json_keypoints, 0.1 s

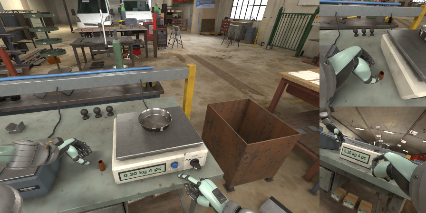R 429 122 20, 2 67 -74, 48 64 59, 0, tips 33 78 95, 29 110 121, 6 40 64, -10 38 59. L 313 503 94, 39 -39 -83, -61 -79 9, 42, tips 15 -19 124, 21 -75 125, 4 -75 125, -12 -76 122. Camera 126 48 578, 71 45 -54, 53 -85 -1
{"right": {"points": [427.3, 41.1, 108.8, 424.6, 115.2, 14.0, 434.3, 128.1, 25.8], "thumb": [32.7, 78.1, 94.5], "index": [29.0, 110.2, 121.2], "middle": [5.6, 40.5, 63.8], "ring": [-10.0, 37.6, 58.7]}, "left": {"points": [265.6, 549.7, 193.9, 293.8, 478.4, 96.5, 331.3, 527.1, 91.3], "thumb": [15.0, -18.5, 124.4], "index": [20.8, -75.1, 125.2], "middle": [3.9, -75.3, 124.8], "ring": [-12.5, -75.8, 121.5]}}

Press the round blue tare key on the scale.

{"right": {"points": [426.9, 40.6, 109.3, 424.2, 114.7, 14.5, 434.0, 127.7, 26.4], "thumb": [32.7, 78.0, 94.5], "middle": [5.6, 40.5, 63.7], "ring": [-9.9, 38.1, 59.0]}, "left": {"points": [265.6, 549.6, 194.1, 293.8, 478.2, 96.8, 331.4, 527.0, 91.6], "thumb": [15.1, -18.6, 124.4], "ring": [-12.5, -76.2, 121.5]}}
